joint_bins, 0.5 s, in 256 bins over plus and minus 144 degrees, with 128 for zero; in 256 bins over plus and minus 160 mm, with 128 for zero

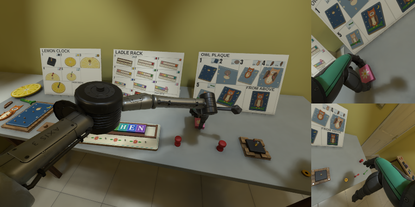R joints 115 90 -85 126 -114 101 -106, 421 -412 270, -1 0 -100, 69 -72 -1, 96, tips 15 -12 123, 21 106 124, 4 106 125, -13 107 122, -28 104 102. L joints 91 -1 -104 62 52 -62 79, 609 -97 23, 1 0 -100, -100 0 -1, 57, tips 15 -11 124, 23 -83 125, 6 -83 125, -10 -40 66, -21 -40 59. Torso joints 232. Base. Head 11 32. Camera 149 18 493, 75 17 -63, 20 -98 -3

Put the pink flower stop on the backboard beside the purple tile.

128 128 128 128 128 128 128 255 128 128 128 128 128 128 128 128 128 128 128 128 128 128 128 128 127 127 127 129 129 128 100 129 123 127 128 128 128 128 128 128 128 128 126 128 128 126 128 128 128 128 128 128
